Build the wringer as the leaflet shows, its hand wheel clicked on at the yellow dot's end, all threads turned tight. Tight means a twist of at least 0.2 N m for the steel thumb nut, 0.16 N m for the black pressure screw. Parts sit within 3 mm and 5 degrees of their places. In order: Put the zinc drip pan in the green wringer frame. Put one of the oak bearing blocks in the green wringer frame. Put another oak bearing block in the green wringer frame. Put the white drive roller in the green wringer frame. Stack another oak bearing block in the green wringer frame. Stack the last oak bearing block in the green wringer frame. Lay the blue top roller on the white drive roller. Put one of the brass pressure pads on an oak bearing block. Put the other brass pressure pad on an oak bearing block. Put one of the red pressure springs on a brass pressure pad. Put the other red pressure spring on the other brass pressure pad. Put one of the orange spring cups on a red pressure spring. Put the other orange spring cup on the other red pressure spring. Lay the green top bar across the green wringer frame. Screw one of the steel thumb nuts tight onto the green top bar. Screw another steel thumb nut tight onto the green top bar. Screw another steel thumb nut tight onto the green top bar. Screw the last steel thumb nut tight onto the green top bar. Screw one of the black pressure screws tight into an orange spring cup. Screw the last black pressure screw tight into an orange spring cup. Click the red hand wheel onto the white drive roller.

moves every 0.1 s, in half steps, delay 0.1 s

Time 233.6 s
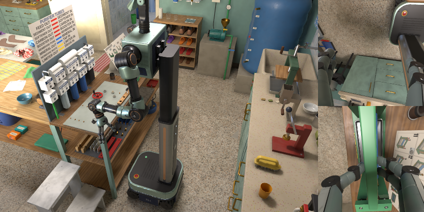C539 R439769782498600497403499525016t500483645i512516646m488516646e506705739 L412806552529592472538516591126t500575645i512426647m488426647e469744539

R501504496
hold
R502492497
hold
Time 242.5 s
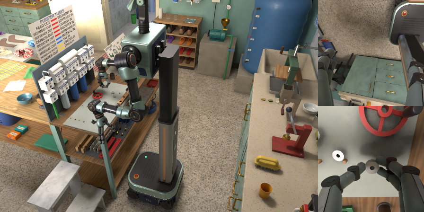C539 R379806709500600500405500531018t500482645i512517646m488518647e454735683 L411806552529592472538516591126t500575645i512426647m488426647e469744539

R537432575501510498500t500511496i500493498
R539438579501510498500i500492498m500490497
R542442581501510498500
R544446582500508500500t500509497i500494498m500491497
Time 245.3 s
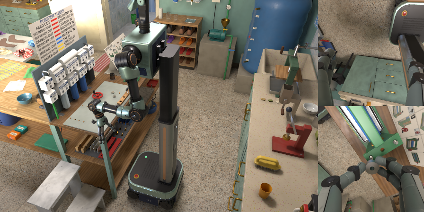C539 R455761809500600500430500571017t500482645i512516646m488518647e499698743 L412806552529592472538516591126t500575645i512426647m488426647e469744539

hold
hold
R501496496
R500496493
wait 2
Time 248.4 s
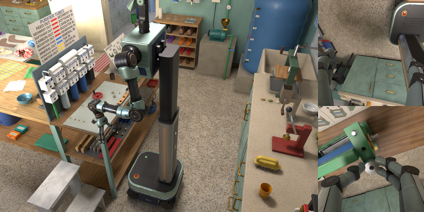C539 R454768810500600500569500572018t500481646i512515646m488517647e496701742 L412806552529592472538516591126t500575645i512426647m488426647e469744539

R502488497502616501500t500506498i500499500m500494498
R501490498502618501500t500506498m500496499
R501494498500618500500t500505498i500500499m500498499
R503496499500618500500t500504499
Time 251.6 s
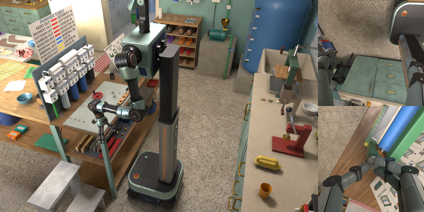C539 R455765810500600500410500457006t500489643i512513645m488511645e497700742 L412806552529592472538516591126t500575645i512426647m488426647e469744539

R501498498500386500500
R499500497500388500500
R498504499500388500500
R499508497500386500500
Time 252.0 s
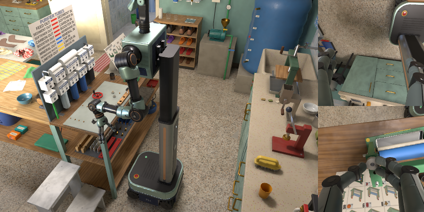C539 R455765810500600500473500404015t500483645i512516647m488516647e496700742 L412806552529592472538516591126t500575645i512426647m488426647e469744539

R499508497502392501500
R502506497502462501500
R504502498500552500500
R506502499500602500500
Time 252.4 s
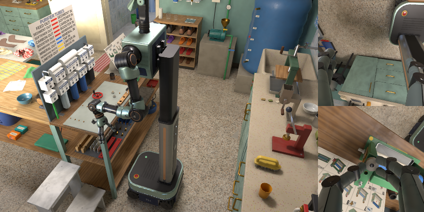C539 R455766810500600500518500402017t500482646i512516647m488516647e496701742 L412806552529592472538516591126t500575645i512426647m488426647e469744539

R504502498500614500500
R504500498500618500500
R504500498500618500500
R504500498500618500500
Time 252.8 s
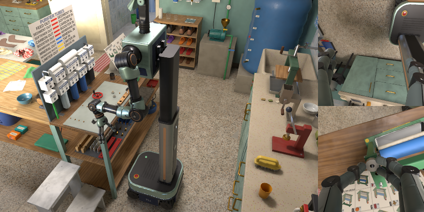C539 R455766810500600500440500420018t500482646i512517647m488518647e496701742 L412806552529592472538516591126t500575645i512426647m488426647e469744539

R504500498500618500500m500498499
R504500498500616500500
R504500498500618500500t500501499
R504500498500616500500m500498499
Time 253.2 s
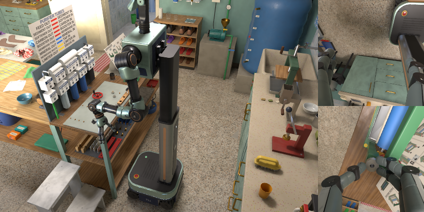C539 R455767809500600500400500493018t500482646i512517647m488517647e496701742 L412806552529592472538516591126t500575645i512426647m488426647e469744539

R502500497500618500500m500497500
R502500497500620500500
R502500497500616500500
R502500497500618500500t500502500
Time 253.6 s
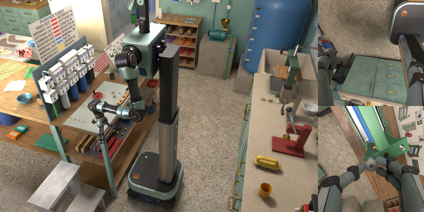C539 R455767809500600500429500571017t500482645i512516647m488517647e497701742 L412806552529592472538516591126t500575645i512426647m488426647e469744539

R502500497500616500500
R502500497500618500500
R502500497498616499500m500497499
R502500497498618499500
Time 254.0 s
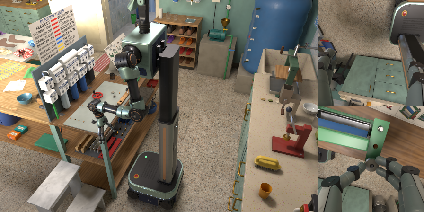C539 R454767809500600500507500600017t500482646i512516647m488517647e497701742 L412806552529592472538516591126t500575645i512426647m488426647e469744539

R502500497500616500500t500503500
R502500497500618500500
R502500497500616500500t500503499
R501502498500618500500
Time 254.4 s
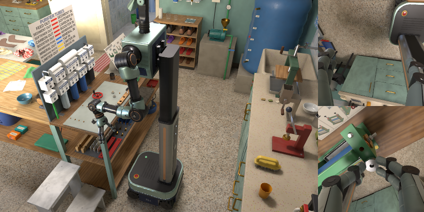C539 R454767809500600500579500561017t500482646i512516647m488516647e496701742 L412806552529592472538516591126t500575645i512426647m488426647e469744539

R503502499500618500500
R503500499500616500500
R503500499500616500500
R503500499500616500500m500497499
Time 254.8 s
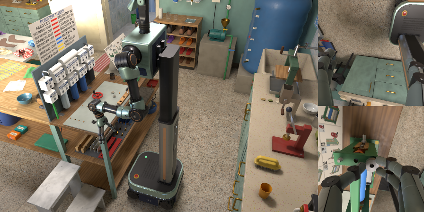C539 R454767810500600500598500479017t500482646i512516647m488516647e495701742 L412806552529592472538516591126t500575645i512426647m488426647e469744539

R504500498500590500500t500503499
R504500498500546500500
hold
R502500497500504500500
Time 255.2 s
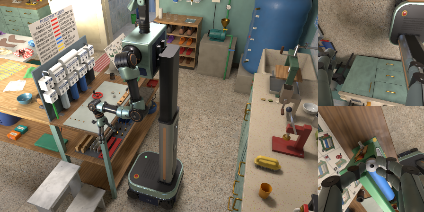C539 R454767810500600500575500434017t500482646i512516647m488517647e495701742 L412806552529592472538516591126t500575645i512426647m488426647e469744539

hold
hold
R502496497500452500500t500499499i500503500m500501499
R501490496500402500500i500504500
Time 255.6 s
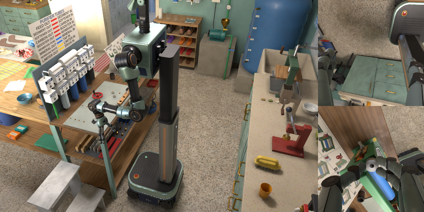C539 R454767810500600500578500437017t500482646i512516647m488516647e495701742 L412806552529592472538516591126t500575645i512426647m488426647e469744539

R501488496500384500500t500498499i500504499m500502499
R502488497500380500500t500498500i500502500m500502500
R503490495500382500500m500502501
R502494494500384500500m500502501
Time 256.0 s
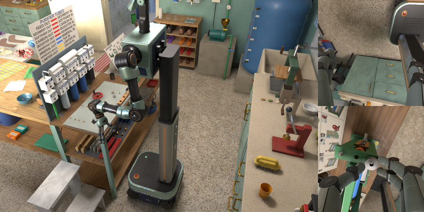C539 R454765810500600500598500519022t500480645i512520646m488518646e496700742 L412806552529592472538516591126t500575645i512426647m488426647e469744539

R502496494500386500500t500499501i500499500
R503498495500386500500
R505498496502384501500
R503498495502386501500
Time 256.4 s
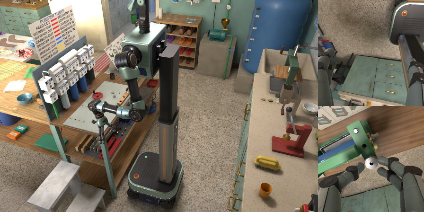C539 R455765809500600500550500586023t500479646i512520647m488519646e497700742 L412806552529592472538516591126t500575645i512426647m488426647e469744539

R502496497500386500500
R504496498500386500500
R504496498500386500500
R504496498500384500500
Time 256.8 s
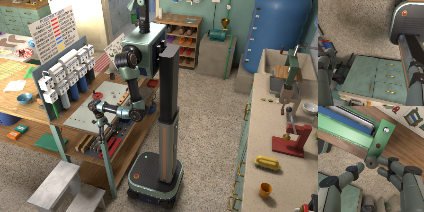C539 R455765809500600500468500595023t500479646i512520647m488519646e498700742 L412806552529592472538516591126t500575645i512426647m488426647e469744539

R504496498500384500500t500503499i500498500m500498500
R503498499500386500500t500513495i500491497m500491497
R503498499500388500500t500504499i500498500m500498500
R501498498500384500500t500512496i500490497m500491497
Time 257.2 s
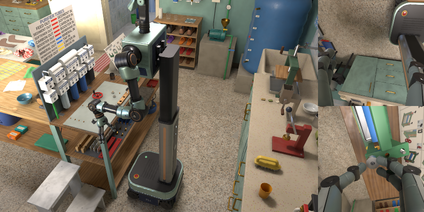C539 R455765809500600500408500539012t500486643i512515645m488515645e498700742 L412806552529592472538516591126t500575645i512426647m488426647e469744539

R501496498500384500500t500498502i500500501m500500501
R501496498500386500500t500495502i500502501m500502501
R501498498500386500500t500493503
R501498498502386501500i500503501
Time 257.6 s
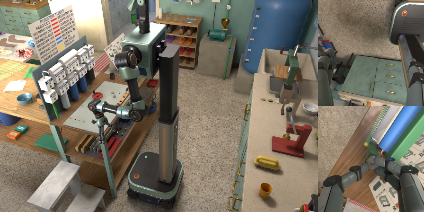C539 R455765810500600500411500455012t500485645i512514646m488514646e497700742 L412806552529592472538516591126t500575645i512426647m488426647e469744539

R498498499502386501500
R499500497500386500500
R499504497500386500500
R499506497500388500500
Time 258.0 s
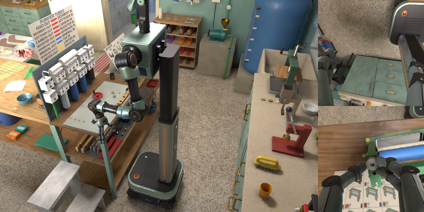C539 R455765810500600499475499403016t500483645i512516646m488516646e496700742 L412806552529592472538516591126t500575645i512426647m488426647e469744539

R499508497500394500500
R502504497502472501500
R504502498503560499500
R506502499501606498500m500500501
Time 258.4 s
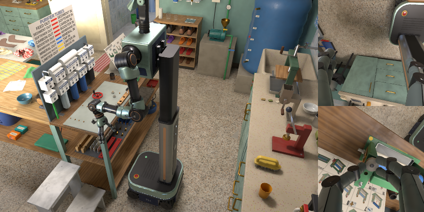C539 R455767810500600500517500401017t500482646i512517647m488517646e495701742 L412806552529592472538516591126t500575645i512426647m488426647e469744539

R504502498500616500500
R504502498500616500500
R505500496500618500500m500498500
R505500496500616500500
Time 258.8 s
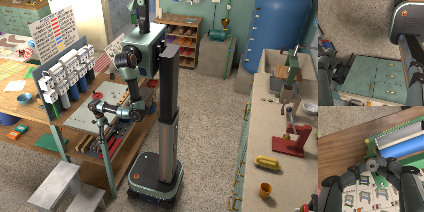C539 R455767810500600500438500421018t500482646i512517646m488518647e496701742 L412806552529592472538516591126t500575645i512426647m488426647e469744539

R504502498500618500500i500499500m500497499
R504500498500618500500
R502500497500616500500m500496499
R504500498500616500500
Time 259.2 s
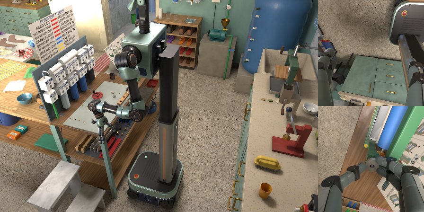C539 R455767809500600500400500495018t500482646i512517646m488518647e496701742 L412806552529592472538516591126t500575645i512426647m488426647e469744539

R504500498500616500500m500496499
R504500498500618500500t500501499
R504500498500618500500m500496499
R502500497500618500500t500502499
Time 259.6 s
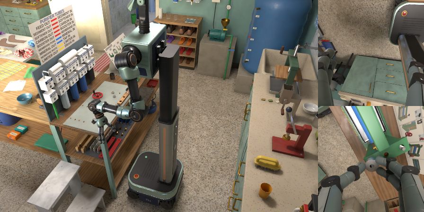C539 R455767809500600500430500572018t500482646i512516646m488517647e497701742 L412806552529592472538516591126t500575645i512426647m488426647e469744539

R502500497500618500500m500496499
R504500498500616500500
R502500497498616499500
R502500497498616499500t500503500i500500501
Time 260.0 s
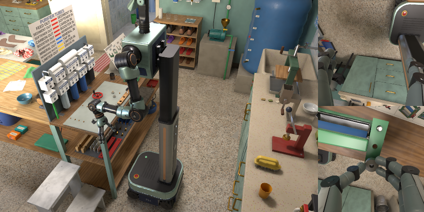C539 R454767809499600500509500600017t500482645i512516646m488517647e497701742 L412806552529592472538516591126t500575645i512426647m488426647e469744539

R502500497500616500500
R502500497501618498500
R504500498500618500500m500496498
R502500497500616500500
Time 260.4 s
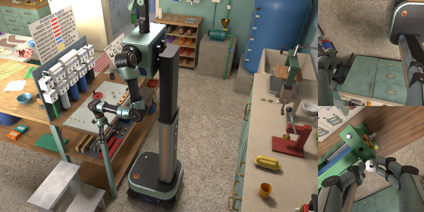C539 R454767809500600500581500558017t500482646i512516647m488517647e496701742 L412806552529592472538516591126t500575645i512426647m488426647e469744539

R502500497498616499500t500504499
R503500499500616500500
R503502499500614500500
R504500498500616500500t500504498i500500499m500496499
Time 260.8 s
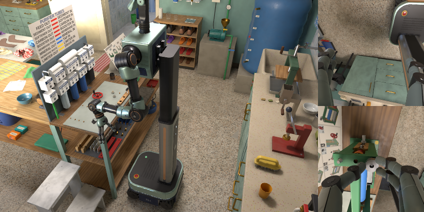C539 R454767810500600500598500478017t500482646i512516647m488516646e495701742 L412806552529592472538516591126t500575645i512426647m488426647e469744539

R504500498500588500500
R504502498500544500500
R502500497
Rt500504499
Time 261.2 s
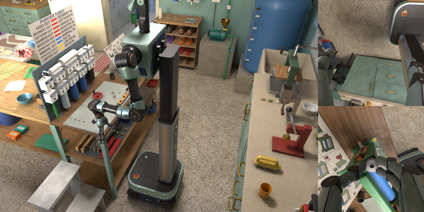C539 R454767810500600500575500434017t500482645i512516646m488516646e495701742 L412806552529592472538516591126t500575645i512426647m488426647e469744539

Rt500502499i500502500m500497499
R502496497500470500500t500500499i500504500m500500499
R501492496500422500500i500504500
R502488497500390500500t500499499i500504500m500501499
